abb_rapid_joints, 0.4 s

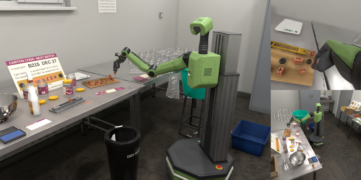R joints 56 34 71 -97 54, 638 -509 94, 25 8 -96, 29 -96 0, 3, tips 15 34 124, 15 61 125, 7 44 63, -10 42 56. Torso joints 464. Base. Camera 747 1495 614, -14 -93 -33, -99 15 -1
MoveAbsJ [56.4,34.5,71.3,-97.0,54.3], vmax, fine, tool0;
g_MoveTo 3.3;
Set_thumb [15.2,34.4,124.3];
Set_index [15.5,61.0,125.1];
Set_middle [6.9,44.4,62.9];
Set_ring [-10.0,42.1,56.4];
Set_torso [464.2];
Set_base [0.0,0.0,0.0];

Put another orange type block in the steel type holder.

MoveAbsJ [56.4,34.2,71.3,-97.0,54.4], vmax, fine, tool0;
g_MoveTo 0.0;
Set_thumb [17.1,48.4,119.3];
Set_index [17.7,47.4,120.2];
Set_middle [6.9,45.4,62.2];
Set_ring [-10.0,42.9,55.5];
Set_base [18.1,1.0,6.0];
